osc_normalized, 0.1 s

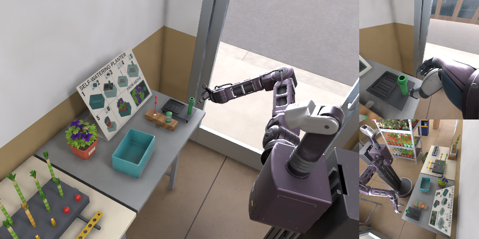R 384 -580 161, 57 -9 -82, -17 -99 -1, 48, tips 12 9 105, 18 70 106, 3 69 105, -10 70 102, -23 72 92. Base. Camera 315 554 1084, 10 -71 -69, -96 -24 11

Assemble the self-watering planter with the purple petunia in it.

[0.000, 0.000, 0.000, 0.000, 0.000, 0.000, -0.20, 0.000, 0.000, 0.000, 0.000, 0.000, 0.000, 0.000, 0.000, 0.000, 0.000, 0.000, 0.000, 0.000, 0.000, 0.000, 0.000, 0.000, 0.000]
